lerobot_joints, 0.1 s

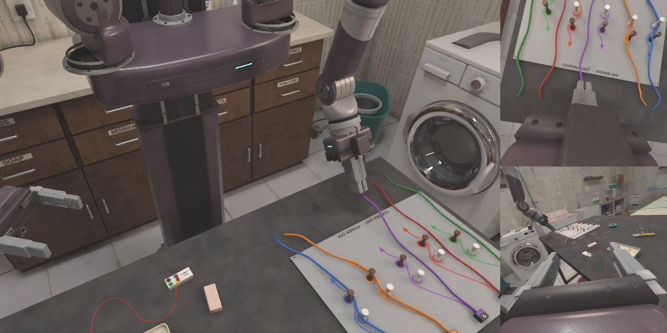R joints 81 52 91 13 -131 -102 -160, 254 -348 995, 62 78 -7, 79 -62 -2, 94. L joints 10 25 70 96 -6 -44 -2, 385 226 927, 55 2 -84, 3 -100 0, 2. Torso joints 868. Base. Camera 762 -257 1475, -66 37 -66, 49 87 0
{"right_j1.pos": 80.6, "right_j2.pos": 51.7, "right_j3.pos": 90.6, "right_j4.pos": 13.2, "right_j5.pos": -131.0, "right_j6.pos": -102.5, "right_j7.pos": -160.5, "right_grip.pos": 100, "left_j1.pos": 9.5, "left_j2.pos": 24.8, "left_j3.pos": 70.2, "left_j4.pos": 95.9, "left_j5.pos": -6.0, "left_j6.pos": -43.9, "left_j7.pos": -2.4, "left_grip.pos": 2, "t1.pos": 868.1, "forward.pos": 0.0, "left.pos": 0.0, "turn_left.pos": 0.0}

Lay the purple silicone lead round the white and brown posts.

{"right_j1.pos": 80.6, "right_j2.pos": 51.7, "right_j3.pos": 90.6, "right_j4.pos": 13.2, "right_j5.pos": -131.0, "right_j6.pos": -102.4, "right_j7.pos": -160.5, "right_grip.pos": 100, "left_j1.pos": 8.1, "left_j2.pos": 16.4, "left_j3.pos": 66.5, "left_j4.pos": 103.0, "left_j5.pos": -6.8, "left_j6.pos": -39.3, "left_j7.pos": -1.2, "left_grip.pos": 0, "t1.pos": 868.1, "forward.pos": 0.0, "left.pos": 0.1, "turn_left.pos": 0.0}
